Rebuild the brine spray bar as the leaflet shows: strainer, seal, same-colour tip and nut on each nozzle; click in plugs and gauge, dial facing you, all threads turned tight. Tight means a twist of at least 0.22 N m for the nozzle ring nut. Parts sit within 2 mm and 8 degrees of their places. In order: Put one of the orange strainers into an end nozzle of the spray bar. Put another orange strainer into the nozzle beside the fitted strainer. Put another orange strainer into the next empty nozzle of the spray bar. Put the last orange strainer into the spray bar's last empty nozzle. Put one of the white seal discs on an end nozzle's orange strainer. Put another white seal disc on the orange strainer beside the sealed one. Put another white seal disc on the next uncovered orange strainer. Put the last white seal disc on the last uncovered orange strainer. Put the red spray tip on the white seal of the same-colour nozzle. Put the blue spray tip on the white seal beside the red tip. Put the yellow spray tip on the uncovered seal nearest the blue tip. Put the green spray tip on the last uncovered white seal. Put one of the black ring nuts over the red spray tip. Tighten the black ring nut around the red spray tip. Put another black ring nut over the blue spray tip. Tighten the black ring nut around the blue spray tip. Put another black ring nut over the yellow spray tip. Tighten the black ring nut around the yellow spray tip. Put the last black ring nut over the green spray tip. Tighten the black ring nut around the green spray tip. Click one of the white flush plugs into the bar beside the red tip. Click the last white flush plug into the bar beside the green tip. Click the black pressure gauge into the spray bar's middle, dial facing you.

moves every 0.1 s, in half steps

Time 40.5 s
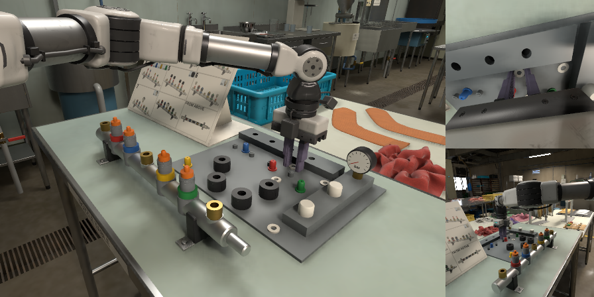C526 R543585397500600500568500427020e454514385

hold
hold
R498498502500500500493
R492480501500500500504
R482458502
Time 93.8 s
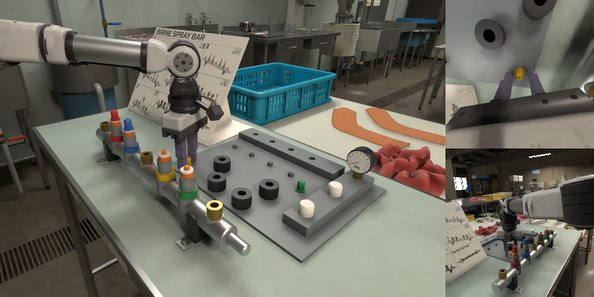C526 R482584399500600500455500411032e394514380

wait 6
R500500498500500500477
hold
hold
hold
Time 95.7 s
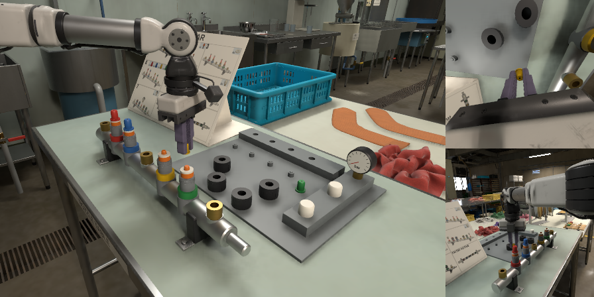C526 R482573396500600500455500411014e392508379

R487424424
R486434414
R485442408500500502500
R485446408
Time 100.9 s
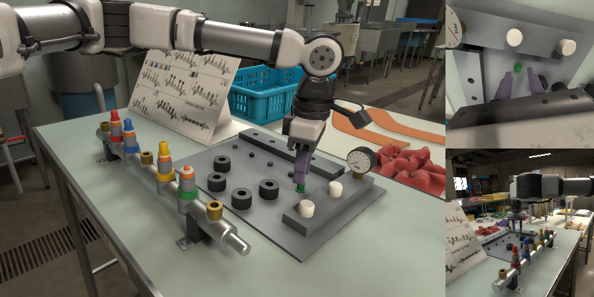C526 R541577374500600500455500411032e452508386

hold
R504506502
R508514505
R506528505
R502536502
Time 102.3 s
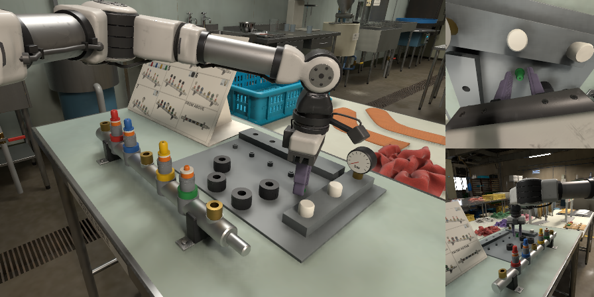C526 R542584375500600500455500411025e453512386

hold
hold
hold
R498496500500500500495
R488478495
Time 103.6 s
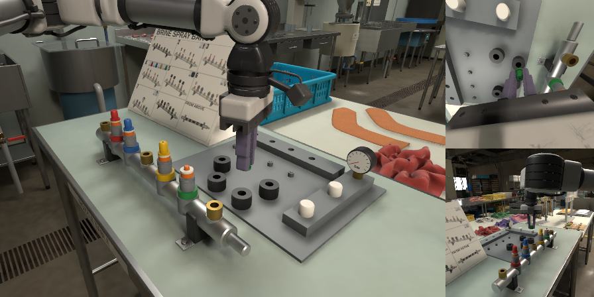C526 R509562360501600500455501411014e425500387

R402448456
R404450458
R411456461
R435478471500500500500
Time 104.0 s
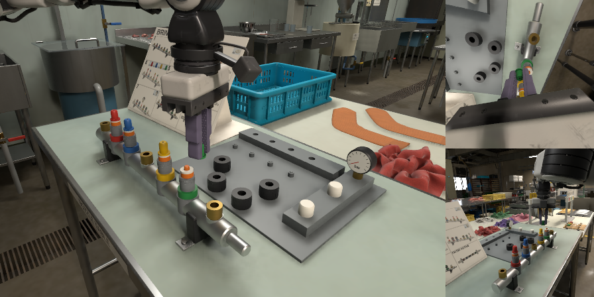C526 R491553352500600501455501411014e407494383

R464500482
R485508492
hold
hold
hold
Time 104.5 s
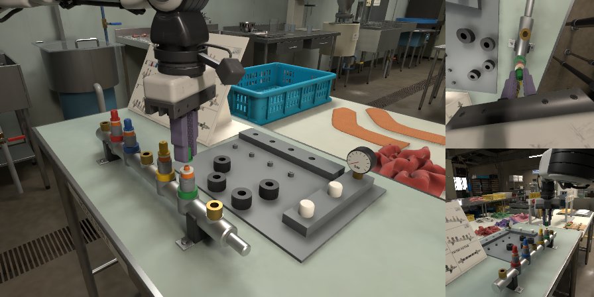C526 R487554351500600500455501411014e402494382

hold
R500508500
R500516500
R500518500
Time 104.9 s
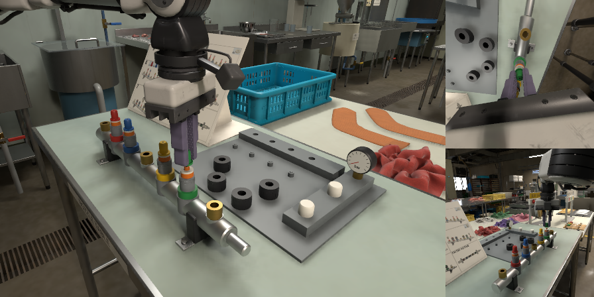C526 R487556351500600500455500411014e402495382

R500514500
R500512500
R500508500
R500504500
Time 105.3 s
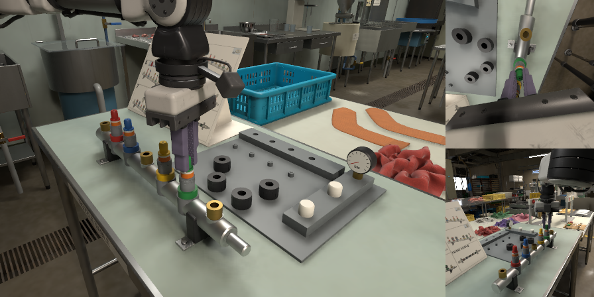C526 R487558351500600500455501411014e402496382

hold
hold
R500500500500500500540
hold
hold
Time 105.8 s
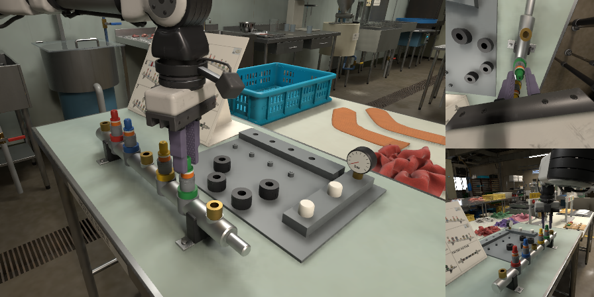C526 R487558351500600500455501411030e402496382

hold
hold
hold
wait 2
R502484500
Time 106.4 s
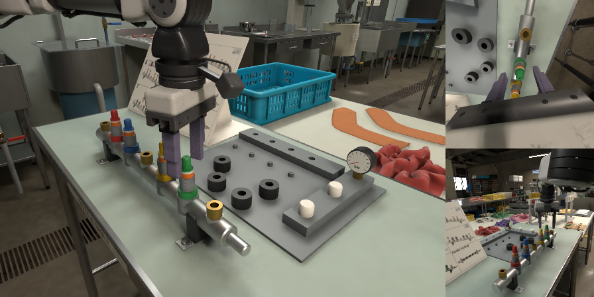C526 R487558351500600500455501411054e402496382

R506468499
R526466499500498500500
R550478501
R578496508500494500500
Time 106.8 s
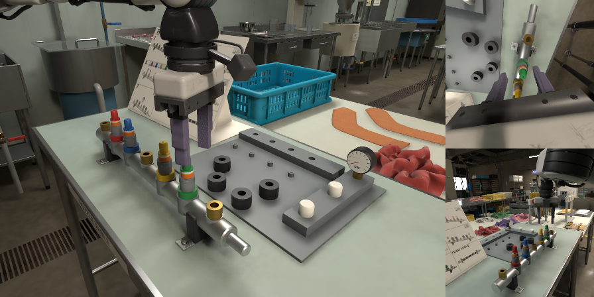C526 R492552350500600500456501410054e408493383

R591514517500492500500
R591534533500492500500
R582548546500492500500
R571558555500490500500
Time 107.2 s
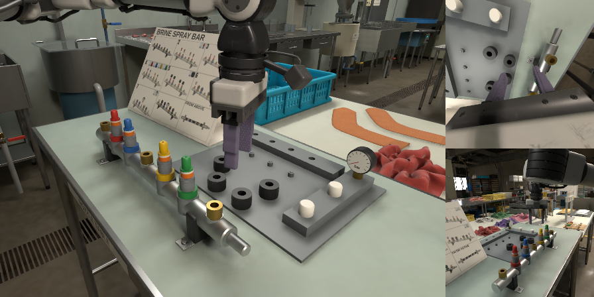C526 R510558356500600500461500408054e425495387

R564562561500490500500
R558566560500492498500
R555564558500494498500
R538556542
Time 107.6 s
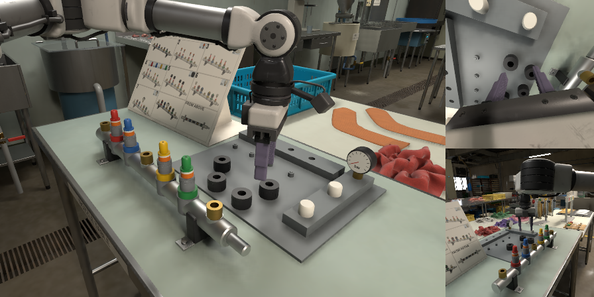C526 R522570368500600499466499406054e434502388

R522544524
R507526509
R502510502
hold
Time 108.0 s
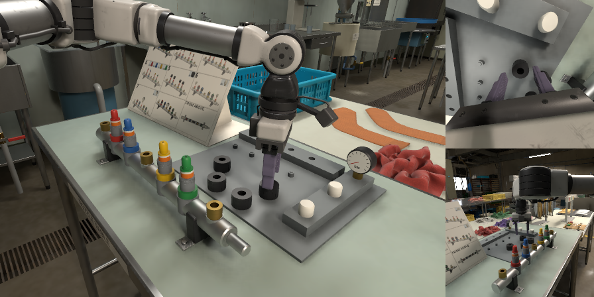C526 R525576371500600500467500406054e437505388

hold
hold
R498514500
R498528498e502520500
R498538498
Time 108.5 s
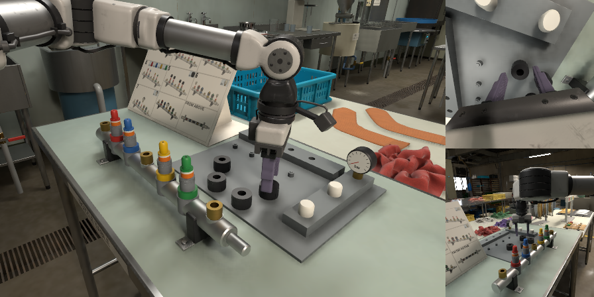C526 R525579371500600500467500406054e437507388

R500534500
R500522502
R498514500
hold
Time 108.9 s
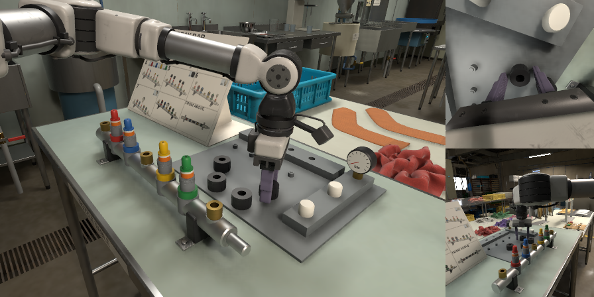C526 R525584371500600500467500406054e437510388

hold
hold
R500500500500500500470
hold
hold
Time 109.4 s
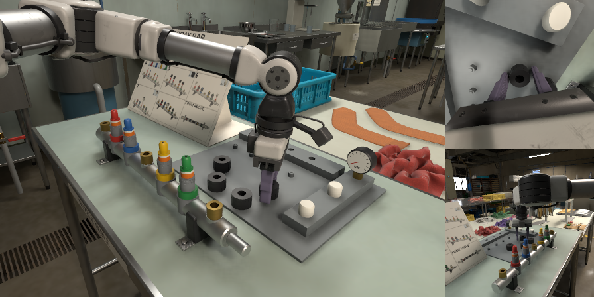C526 R525584371500600500467500406042e437510388

hold
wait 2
R500496500500498500500
R492480503500488500500
R477462510500474500500
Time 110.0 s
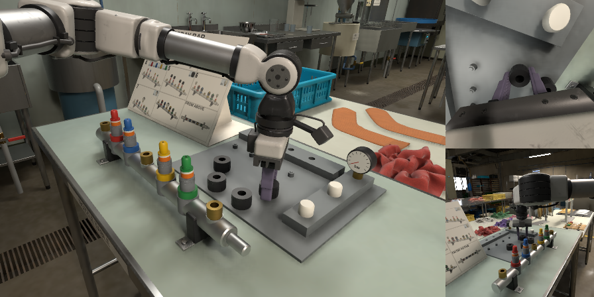C526 R524583371500600500469500405037e436509388

R450448521500448500500
R429444529502428500500
R420446532500414500500
R425452531500410502500e417476490
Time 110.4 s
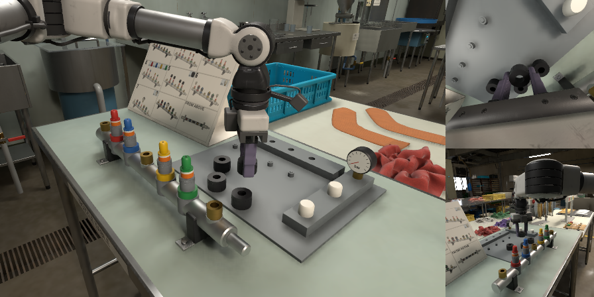C526 R512572376501600500514500401037e422502387

R429456529500410502500e423478486
R433460527500410502500
R433462527500410502500
R435462526500410502500
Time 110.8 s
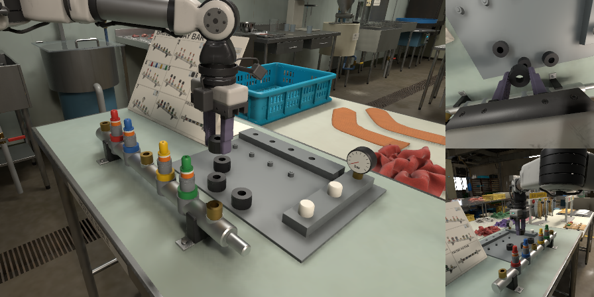C526 R500565381500600500564500423037e407497384

R435464526502410502500
R437466526502410500500
R435466526500410500500
R435468526500410500500
